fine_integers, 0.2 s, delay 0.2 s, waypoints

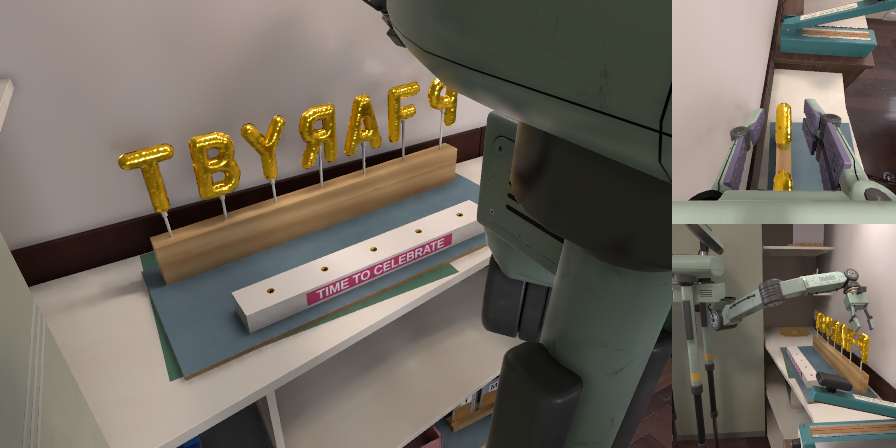R 820 -310 285, 6 -69 -72, -100 -8 0, 50. Camera 2 301 544, 78 -34 -53, -43 -90 -6
82043,-30959,28490,18595,-17136,7470,4969

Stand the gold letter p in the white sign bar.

82216,-32645,23775,18707,-17144,7422,4215
